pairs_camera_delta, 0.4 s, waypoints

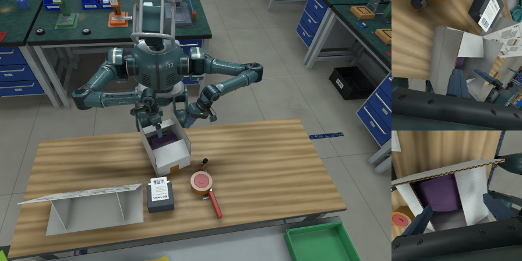R -202 -18 1247, 2 63 78, -45 -69 56, 109. L -40 -24 1202, -53 68 50, -73 -6 -69, 0. Base. Camera 1167, 5 -61 -79

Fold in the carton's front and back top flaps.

R: position x=+7 y=+39 z=-23 rotation rx=+4.1 ry=+1.2 rz=-0.6 grip=+1 | L: position x=-6 y=-1 z=+66 rotation rx=-5.6 ry=-8.6 rz=+6.1 grip=+1 | base forward=+0 left=+0 turn_left=+0.0
